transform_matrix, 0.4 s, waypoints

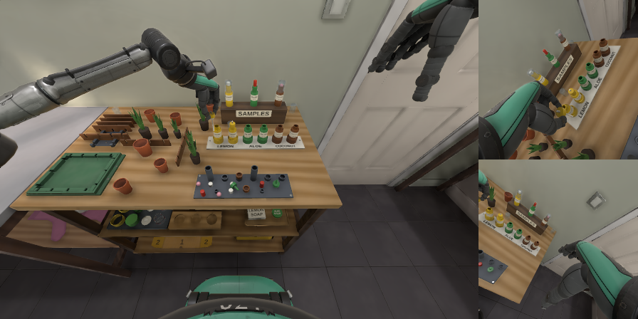R 425 -275 349, 0 -1 -100, 100 0 0, 96, tips 15 -12 123, 21 106 124, 4 106 125, -13 107 122, -28 104 102. L 588 90 173, -2 0 -100, -87 50 1, 9, tips 15 -30 124, 15 -62 125, 6 -45 63, -10 -42 56, -22 -41 51. Base. Head 0 42. Camera 132 0 463, 66 0 -75, 0 -100 0
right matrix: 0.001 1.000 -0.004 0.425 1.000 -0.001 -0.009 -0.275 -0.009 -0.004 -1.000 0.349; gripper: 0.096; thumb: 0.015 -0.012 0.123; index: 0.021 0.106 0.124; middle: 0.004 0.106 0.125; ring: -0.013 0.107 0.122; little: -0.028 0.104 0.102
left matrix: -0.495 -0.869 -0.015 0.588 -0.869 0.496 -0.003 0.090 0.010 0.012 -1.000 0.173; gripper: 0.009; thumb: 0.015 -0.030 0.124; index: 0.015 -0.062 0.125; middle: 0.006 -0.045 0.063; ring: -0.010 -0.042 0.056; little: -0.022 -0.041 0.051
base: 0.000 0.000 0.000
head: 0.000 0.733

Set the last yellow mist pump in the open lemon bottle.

right matrix: 0.001 1.000 -0.004 0.425 1.000 -0.001 -0.008 -0.275 -0.008 -0.004 -1.000 0.349
left matrix: -0.493 -0.870 -0.005 0.639 -0.870 0.493 -0.003 0.088 0.005 0.003 -1.000 0.166; gripper: 0.000; thumb: 0.015 -0.038 0.122; index: 0.017 -0.054 0.123; little: -0.021 -0.041 0.051
